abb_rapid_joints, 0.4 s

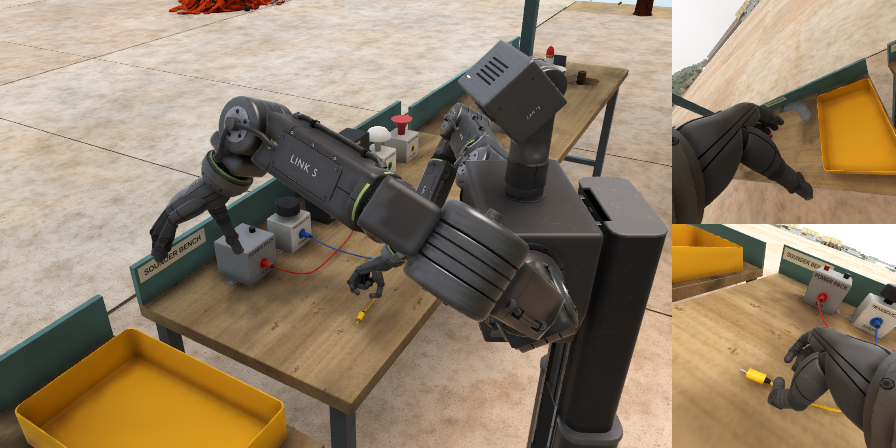R joints 40 93 -101 130 -23 -35 140, 320 -325 46, 15 38 -91, 92 -38 -1, 14, tips 14 21 91, 14 58 92, 5 37 62, -9 34 55, -18 33 50. L joints -29 138 56 93 108 -73 43, 528 211 536, 0 0 -100, -100 0 0, 81, tips 13 10 103, 18 -89 104, 3 -90 105, -11 -90 102, -24 -88 86. Torso joints 794. Base. Camera 292 892 973, 7 -86 -50, -100 -6 -3
T_ROB_R: MoveAbsJ [40.1,92.7,-100.6,130.0,-22.8,-34.9,140.1], vmax, fine, tool0;
T_ROB_R: g_MoveTo 13.7;
T_ROB_R: Set_thumb [13.9,21.2,90.6];
T_ROB_R: Set_index [14.1,57.9,91.7];
T_ROB_R: Set_middle [5.5,37.0,62.5];
T_ROB_R: Set_ring [-8.5,34.3,55.3];
T_ROB_R: Set_little [-17.7,33.3,50.0];
T_ROB_L: MoveAbsJ [-28.8,138.4,55.9,92.9,107.8,-72.5,43.2], vmax, fine, tool0;
T_ROB_L: g_MoveTo 80.6;
T_ROB_L: Set_thumb [12.7,10.3,103.3];
T_ROB_L: Set_index [17.7,-89.0,104.3];
T_ROB_L: Set_middle [3.3,-89.5,105.2];
T_ROB_L: Set_ring [-10.5,-90.1,102.1];
T_ROB_L: Set_little [-23.7,-87.9,85.7];
Set_torso [794.5];
Set_base [0.0,0.0,0.0];

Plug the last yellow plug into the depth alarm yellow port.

T_ROB_R: MoveAbsJ [39.7,92.5,-101.0,129.7,-25.9,-33.7,140.2], vmax, fine, tool0;
T_ROB_R: g_MoveTo 14.2;
T_ROB_R: Set_thumb [13.3,20.4,90.3];
T_ROB_R: Set_index [14.0,58.4,91.8];
T_ROB_R: Set_middle [5.5,37.2,61.9];
T_ROB_R: Set_little [-17.5,33.3,50.2];
Set_base [0.1,0.0,0.0];
